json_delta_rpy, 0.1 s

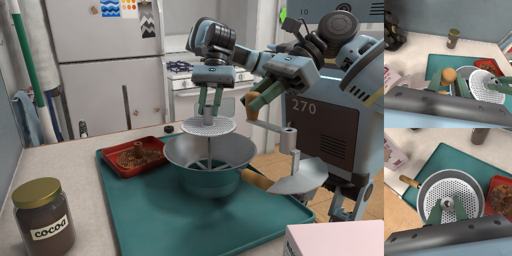R 513 -62 214, 44 30 -85, 57 -82 0, 27. L 541 117 283, 77 -28 -58, -35 -94 -1, 29. Base. Camera 924 477 439, -51 -77 -37, -83 56 -3

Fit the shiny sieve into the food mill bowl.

{"right": {"position": {"x": 1.5, "y": 3.7, "z": -5.3}, "grip": 0.00}, "left": {"grip": 0.00}}
